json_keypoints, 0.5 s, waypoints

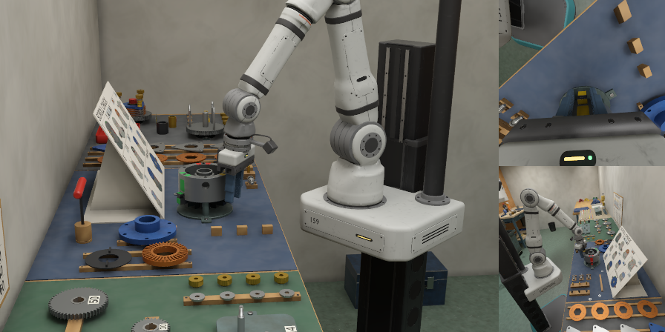R 380 -130 51, 3 -9 -100, 94 35 0, 30. Base. Camera 1477 1013 611, -68 -67 -29, -71 71 1
{"arm": {"points": [376.1, -118.9, 170.7, 356.4, -138.8, 51.3, 403.0, -121.4, 51.1]}, "base": [0.0, 0.0, 0.000]}

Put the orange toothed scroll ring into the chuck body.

{"arm": {"points": [403.3, -101.1, 253.8, 350.7, -116.7, 134.3, 457.5, -105.3, 134.1]}, "base": [-0.1, 0.0, 0.000]}
